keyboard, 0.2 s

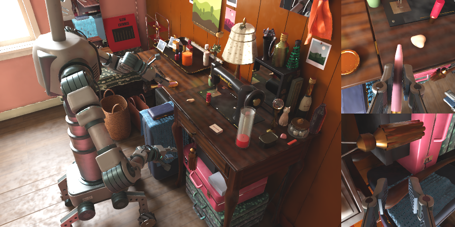R -23 1031 987, 62 55 56, -49 83 -26, 31. L -46 740 1205, 76 65 11, 15 -1 -99, 12. Base. Camera 1619, -2 62 79, 100 3 0

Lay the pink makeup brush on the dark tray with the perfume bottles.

L> d17 r5 w44 q2 x12
